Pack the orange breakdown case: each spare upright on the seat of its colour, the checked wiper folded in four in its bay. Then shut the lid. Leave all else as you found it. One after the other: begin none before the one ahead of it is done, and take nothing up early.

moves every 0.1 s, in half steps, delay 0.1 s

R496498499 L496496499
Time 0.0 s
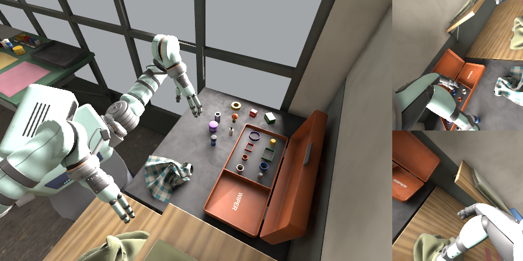C551 R449627295500600500568500427081t513490603i518589604m503590605e380595260 L489629379500600500432500573081t513510603i518411604m503410605e460631452

hold
R498496501 L498496501
R498496501
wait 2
L496498499
R496494499
R496488501e493486504 Le502496500
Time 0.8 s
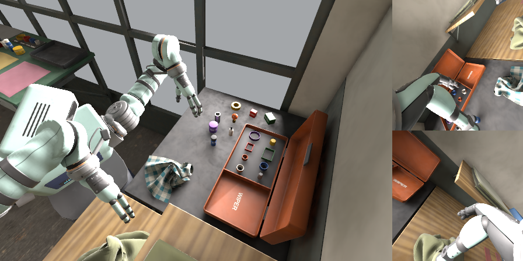C551 R449627295500600500568500427081t513490603i518589604m503590605e380595260 L489629379500600500432500573081t513510603i518411604m503410605e460631453

R495482503e489474510 L498496500e501492504
R495478503e489472510 Le501488506
R496478501e490472508 Le498486508
R496474499500500498500e489468510 L498500500e498484508
R498472500e489464512 Le498482510
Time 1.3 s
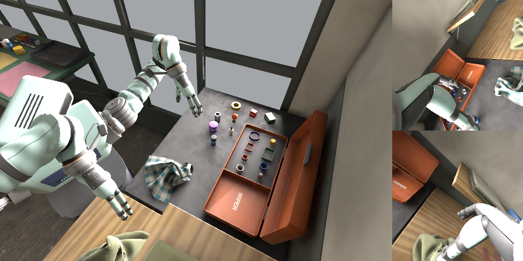C551 R448622296500600500568500427081t513490603i518589604m503590605e377588262 L489629379500600500432500573081t513510603i518411604m503410605e459629454

R498468501e491462512 Le495478511
R496464501498500500500e490458514 Le493472513
R496462501e488454514 Le493470513
R496460499e488454514 Le493468513
R498458500e488454514 Le493468513
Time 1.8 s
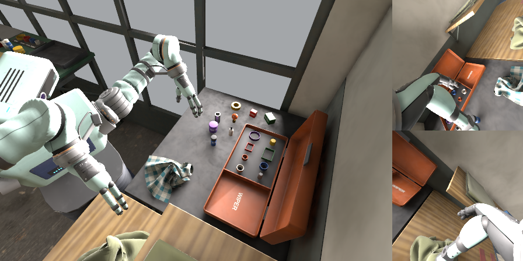C551 R448613296500600499568499427081t513490603i518589604m503590605e373576266 L489630379500600500432499573081t513510603i518411604m503410605e457623458

R498458500e490454514 Le493466513
R498456500e490452514 Le493464513
R496454499e490450516 Le493462513
R496454499e490450516 Le493462511
R498456500e492452515 Le493460511
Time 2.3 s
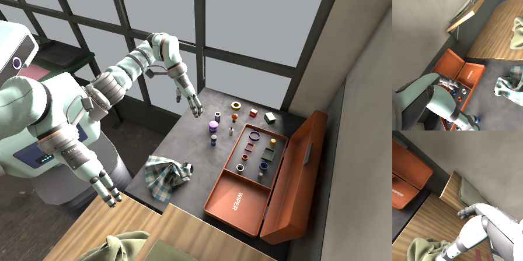C551 R448601296500600499568499427081t513490603i518589604m503590605e370562271 L489630379499600500432499573081t513510603i518411604m503410605e454613462

R498454500e492452515 Le496458509
R499456498e492452515 Le496458509
R498458500e492454515 Le496458509
R496460499e493456513 Le496458507
R496460499e495458513 Le499458506
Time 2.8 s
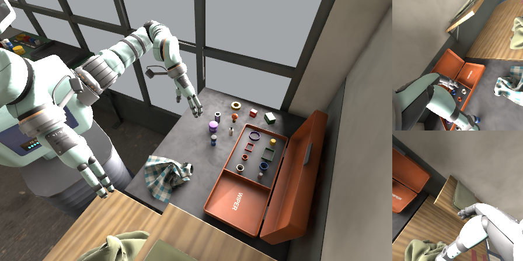C551 R448590296500600499568499427081t513490603i518589604m503590605e367548275 L489630379499600500432499573081t513510603i518411604m503410605e452602465

R498462500e495458513 L498494500e499458504
R498464500e497462514 Le501462504
R499468498502500500500e498468510 Le501468502
R499472498e498472510 Le501472502
R496474499e498474510 L496494499e501476502
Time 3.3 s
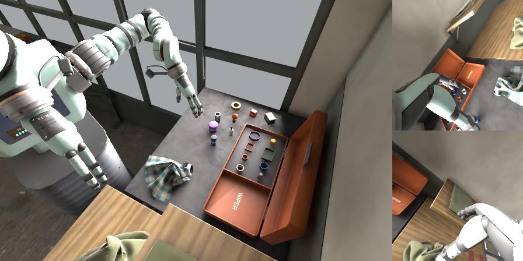C551 R449580295500600500568500427081t513490603i518589604m503590605e365537278 L489630379499600500432499573081t513510603i518411604m503410605e452592467

R496476499e498478508 Le502480500
R496480499e500482508
R498486500e501488506
R498490500e501492504 L498494501
Re501494504
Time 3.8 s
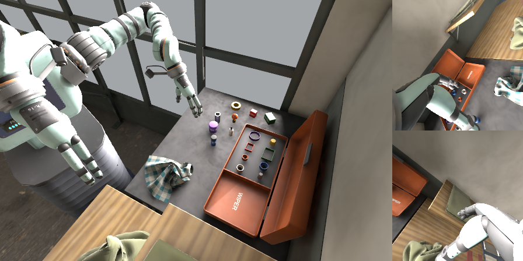C551 R449576295500600500568500427081t513490603i518589604m503590605e364531280 L489630379500600500432500573081t513510603i518411604m503410605e452587467

hold
hold
hold
L499498504500498498500
L505506512500492498500e495516505
L513518522502484500500e495544505
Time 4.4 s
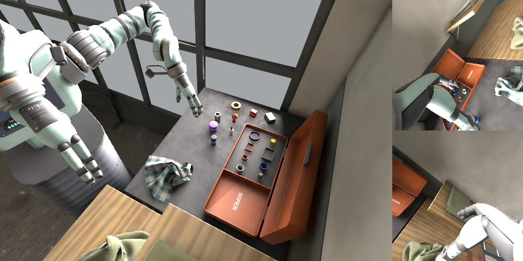C551 R449575295500600500568500427081t513490603i518589604m503590605e364531280 L489630380500600500431500573081t513510603i518411604m503410605e452586467

Re502500500 L521536530502476500500e491572502
L521554530501470502500e489596495
L515572514503468505500e495620478
L506580485502470507500e503636453
L494580449501474506500e510640426
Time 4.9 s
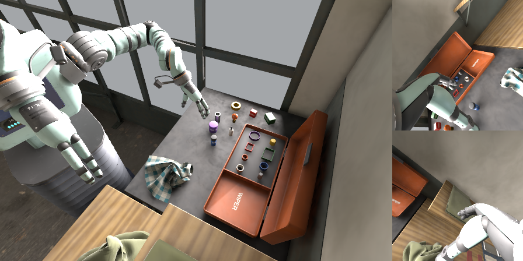C551 R449575295500600500568500427081t513490603i518589604m503590605e364531280 L494643386497600502416497555081t513510603i518411604m503410605e449608466

L480572415501482504500e516634401
L468554387500492500500e521618382
L459528375499500496500e521594373
L457506380498504493500e515568378
L461492398498504491500e511544396
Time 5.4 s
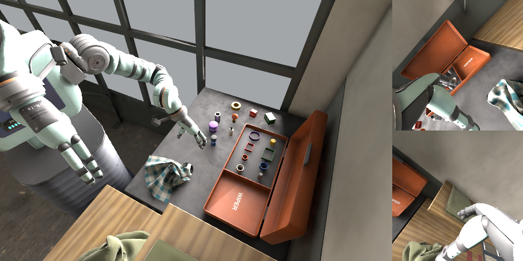C551 R449575295500600500568500427081t513490603i518589604m503590605e364531280 L489661361494600501410494543081t513510603i518411604m503410605e453642439

L468488428498504491500e508526426
L478488462
hold
L498496500
hold
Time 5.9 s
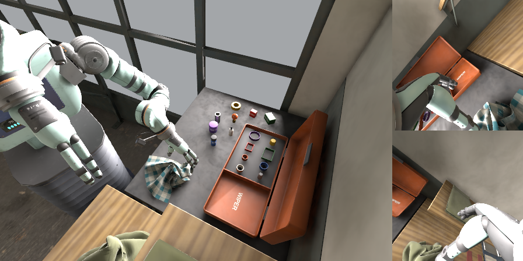C551 R449575295500600500568500427081t513490603i518589604m503590605e364531281 L482659345500600500411500545081t513510603i518411604m503410605e455649421

hold
hold
hold
L496494501
L496492501
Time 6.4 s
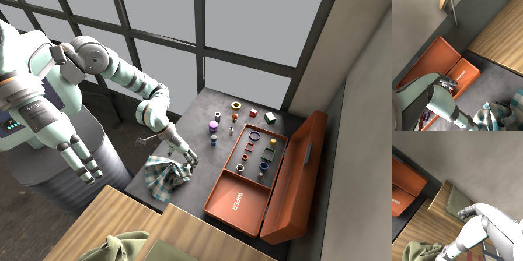C551 R449575295500600500568500427081t513490603i518589604m503590605e364531281 L482659345500600500411499545081t513510603i518411604m503410605e455649421

hold
hold
hold
B501503503
B502513513
L500498502 B503528526
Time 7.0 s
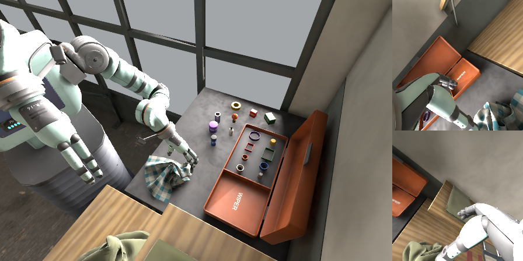C551 R449575295500600500568500427081t513490603i518589604m503590605e365531281 L482659345500600500411500545081t513510603i518411604m503410605e455649422

B505541539
B506550548
B507556554
B507559556
B506556554
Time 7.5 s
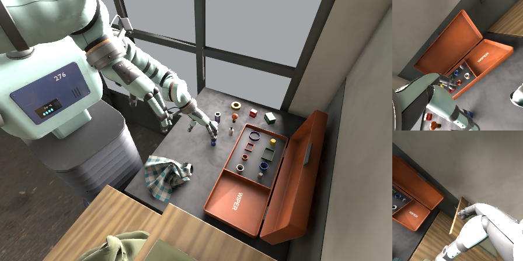C551 R479576324500600500579500438081t513490603i518589604m503590605e397531297 L504659379499600500405499531081t513510603i518411604m503410605e464649450

B505550548
B505540539
B504528527
B502514513
hold
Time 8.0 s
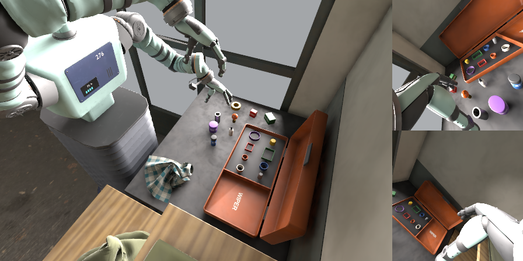C551 R504575362500600499588500452081t513490603i518589604m503590605e427530319 L520659419499600499401499515081t513510603i518411604m503410605e470649482

hold
hold
hold
hold
hold
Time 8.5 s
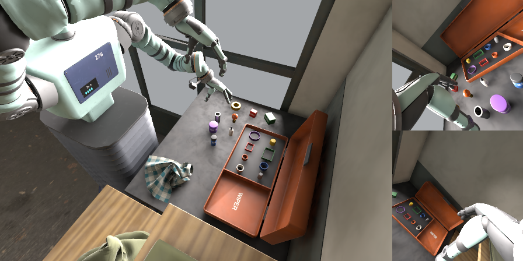C551 R504575360500600500588500452081t513490603i518589604m503590605e428531321 L519659418500600500401500514081t513510603i518411604m503410605e470649483

hold
hold
hold
L498516501500494500500t500499500i500501500m500501500
L501538506500486500500t500494501i500506501m500507500
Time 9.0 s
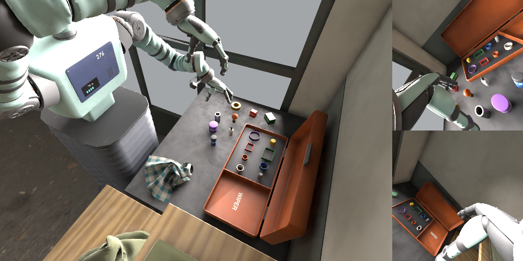C551 R504575361500600500588500452081t513490603i518589604m503590605e428531320 L520659419500600500401500514081t513510603i518411604m503410605e470649483

L502552509500480498500t500488501i500511501m500512500
L502558509500480498500t500492501i500507501m500512500
L501546504500484498500t500495500i500505500m500505500
L498530501t500496500i500504500m500504500
L498514501500496500500m500502500
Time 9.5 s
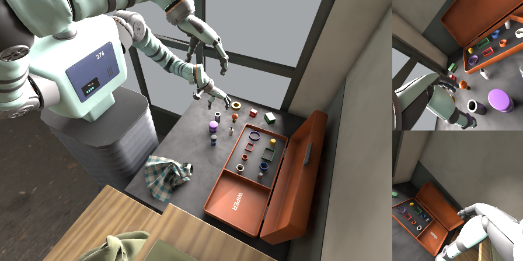C551 R504575361500600500588500452081t513490603i518589604m503590605e428531321 L521673421500600500400500499066t513500605i518421606m504423605e464652483

Lt500491501i500504501m500504500
L498498500t500499500i500501500m500501500
Lt500492500i500505500m500503500
Lt501484498i500511499m500505499
Lt500503500i500498500m500499500
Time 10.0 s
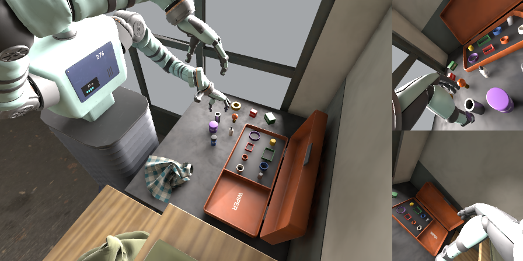C551 R504575361500600500588500452081t513490603i518589604m503590605e428531321 L521675421500600500400500497055t513493605i518427606m504426605e463652483

L498498500t500502500i500499500m500502500
L498506500t499501500i500503500m500505501
L498516501i500503499m500505500
L500522502i500504500m500505500
L500526500t500496500i500503500m500502500
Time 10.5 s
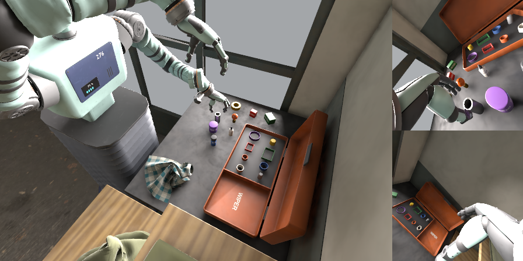C551 R504575361500600500588500452081t513490603i518589604m503590605e428531321 L521677421500600500400500497043t513488605i518432605m504432605e462652484

L498524500t501485498i500510499m500505499e502494509
L498520500t500496500i500503500m500502500
L498514500t500504500i500498500m499500500
L498508500m500499500
Lt500506500i500498500m500499500
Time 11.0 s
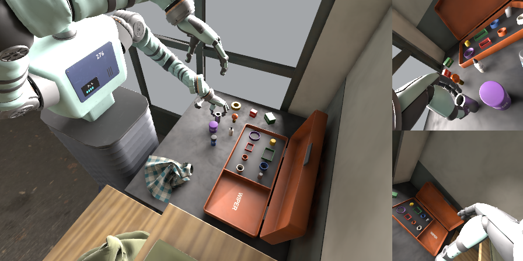C551 R504575361500600500588500452081t513490603i518589604m503590605e428531321 L521684421500600500400500497033t513482604i518437605m503436605e462652485

Lt500502500
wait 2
L496498499t500495500i500505500m500505500
hold
Lt500495500i500505500m500505500
Lt500496500i500505500m500505500
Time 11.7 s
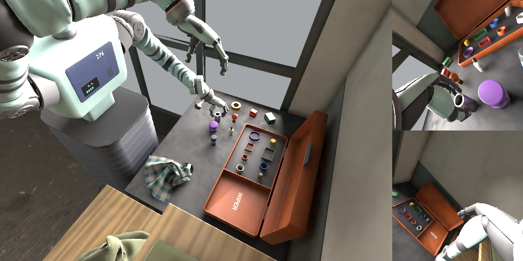C551 R504575361500600500588500452081t513490603i518589604m503590605e428531321 L521685421500600500400500497033t513484604i518439605m503439605e462652486

Lt500496500i500505500m500505500
Lt500496500i500505500m500505500
Lt500498500i500505500m500505500
Lt500501500i500501500m500505500
Lt500496499i500502499m500500499
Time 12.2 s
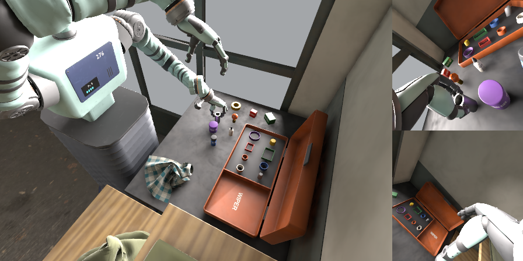C551 R504575361500600500588500452081t513490603i518589604m503590605e428531321 L521685421500600500400500497023t513480605i518445606m503446605e462652486

Lt501490498i500504498m500500499
Lt500491498i500503499
L499496498498500500500i500504499
L499490498i500505499m500502499
L498468500500504500500t501493499i499506499m500503499
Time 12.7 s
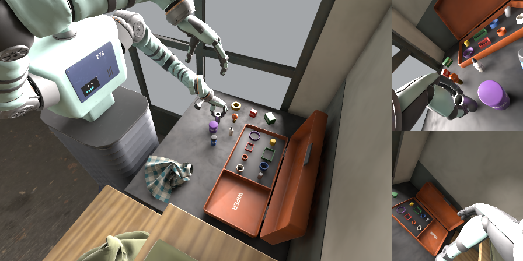C551 R504575361500600500588500452081t513490603i518589604m503590605e428531321 L521685421500600499400500497021t513479604i518444605m503445605e462652486

L499442498500508498500
L506420485500514498500
L512410466500518500500t501491498i500506498e550488473
L525436438500522500500t501490497i500507498
L537468414500524500500t501489497
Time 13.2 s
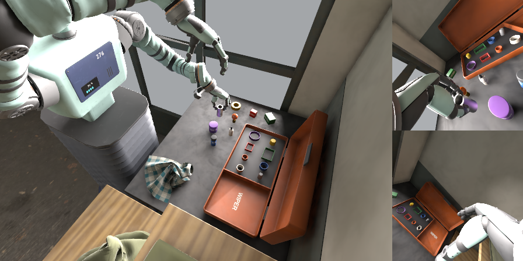C551 R504575361500600500588500452081t513490603i518589604m503590605e428531321 L524668416501600499400501509021t513479605i518445605m503446605e468650483

L544486404500524500500
L545494402500524500500t500490498m501503499
L543496401500524500500
L543494401499524498500
L543494399499524498500
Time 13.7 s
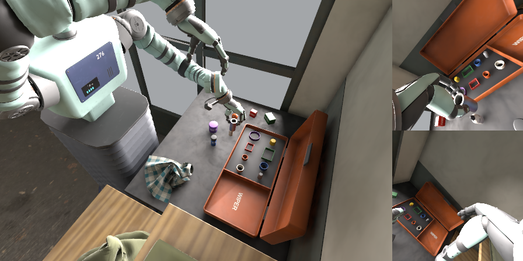C551 R504575361500600500588500452081t513490603i518589604m503590605e428530321 L536666390499600500405499531021t513479604i518445605m504445605e484646464

L543496401498524500500
L545496402498524500500
L545496402499524498500
L545496402499524498500
L542496403499524498500
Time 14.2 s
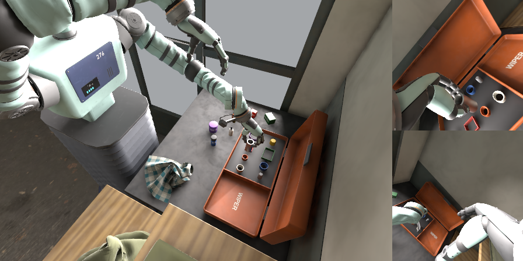C551 R504575361500600500588500452081t513490603i518589604m503590605e428530321 L548666362499600500415499552021t513479604i518445605m504445605e494636442

L539506409499524498500
L536518418499522498500
L523528448499516498500
L509532480499510498500
L501520496499506498500
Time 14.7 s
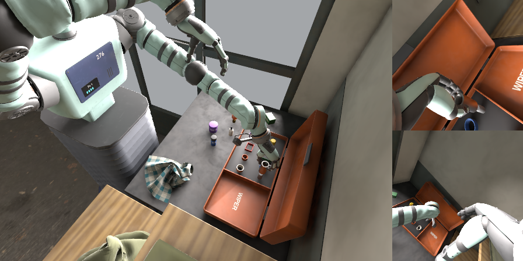C551 R504575361500600500588500452081t513490603i518589604m503590605e428530321 L557671342500600500426499567021t513478604i518445605m504445605e496621418

L498506501
hold
hold
hold
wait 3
L495496505
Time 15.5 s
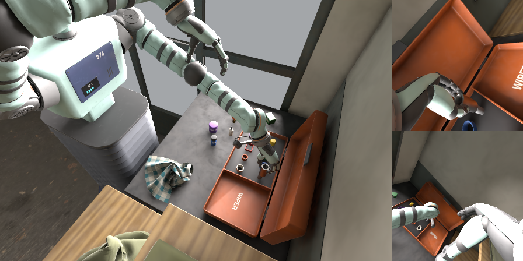C551 R504575361500600500588500452081t513490603i518589604m503590605e428530321 L558673342500600500427500569021t513478604i518445605m504445605e496621416

hold
hold
hold
L496496501
L495500503
L495506503
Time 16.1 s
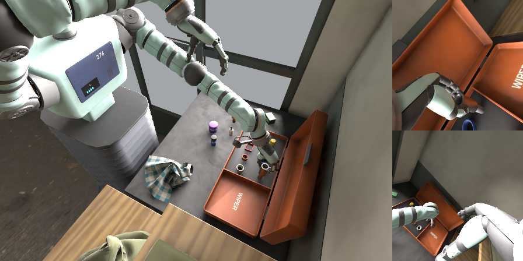C551 R504575361500600500588500452081t513490603i518589604m503590605e428530321 L558673342500600500427500569021t513478604i518445605m504445605e496621417

L495506505
L495506505
L495506503t502490497m500503499
L496506501
L498506501
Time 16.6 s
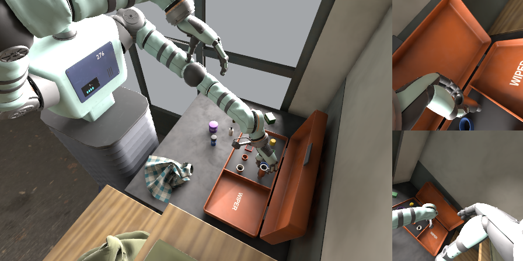C551 R504575361500600500588500452081t513490603i518589604m503590605e428530321 L557676343500600500427500569021t513478604i518445605m504445605e495622417

L497506503
L495504503
L496506501
L496506501
L496506501
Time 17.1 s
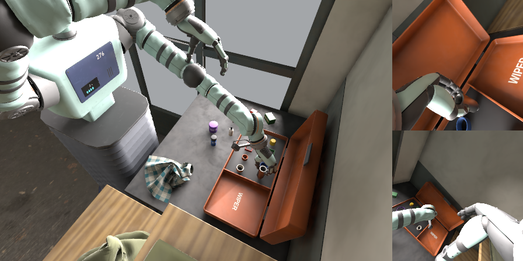C551 R504575361500600500588500452081t513490603i518589604m503590605e428530321 L557679343500600500427500569021t514478604i518445605m504445605e494622416

L495506503t500490498
L496506501
L498506501
L498506501
L495506503
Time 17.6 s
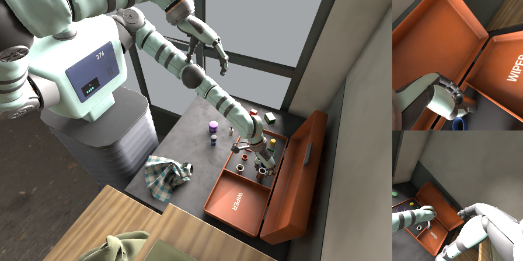C551 R504575361500600500588500452081t513490603i518589604m503590605e428530321 L557682343500600500427500569021t514478604i518445605m504446605e494622414

L493504502
hold
L498496501
L497496503
hold
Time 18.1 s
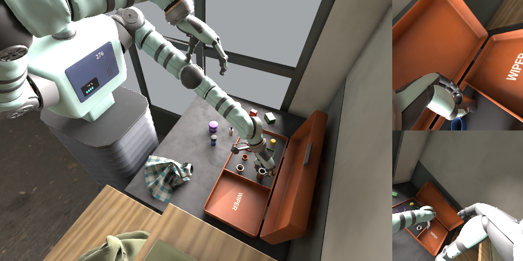C551 R504575361500600500588500452081t513490603i518589604m503590605e428530321 L557683343500600500427500569021t513478604i518445605m504446605e493621412

hold
hold
hold
L496496501t499491498
L496494501t500496499i500503499m500501499
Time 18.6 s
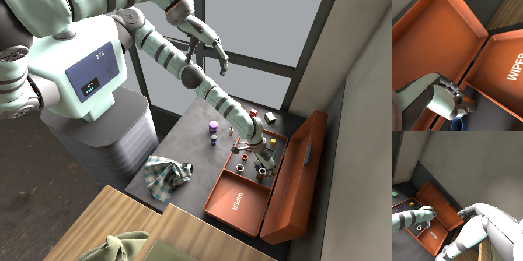C551 R504575361500600500588500452081t513490603i518589604m503590605e428530321 L558683343500600500427500569020t513478604i518445605m504446605e493622413

Lt501500500i500499500m500499500
L495492503t500501500i500499500m500499500
L495490503t500502500i500498500m500498500
L495488503t500502500i500498500m500498500
L498468508500496500500t500504500i500496500m500496500
